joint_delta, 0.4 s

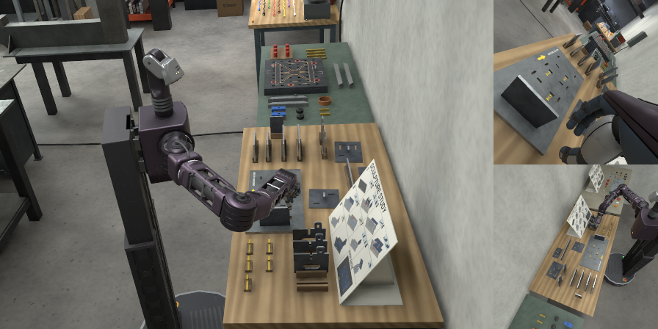R joints 82 67 -99 120 91 -39 -32, 421 -153 168, 15 0 -99, 23 97 3, 21, tips 12 23 104, 20 56 105, 6 57 105, -8 34 55, -18 32 50. Torso joints 771. Base. Camera 108 -1469 1246, 11 82 -56, 98 -18 -7

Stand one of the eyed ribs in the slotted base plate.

R488532492407569520311500t500500500i500500500m500501500r500500500l501500500 T501
